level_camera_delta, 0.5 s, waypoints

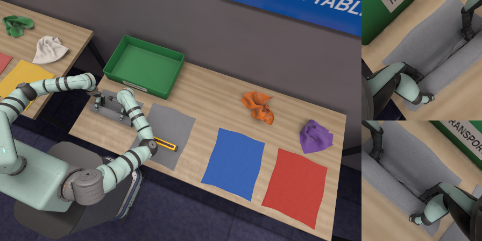R -334 1095 416, -40 67 -63, 25 74 62, 29, tips 13 12 105, 18 54 106, 4 54 106. L -482 1096 478, -15 67 -73, -26 -74 -62, 29, tips 13 -13 105, 17 -54 106, 4 -55 106. Base. Camera 1122, 0 94 34, 100 0 0

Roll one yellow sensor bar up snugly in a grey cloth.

R501495504501501500527t500491500i500522499m500521500 L501495503501500499527t500510500i500479499m500481500 B500500500
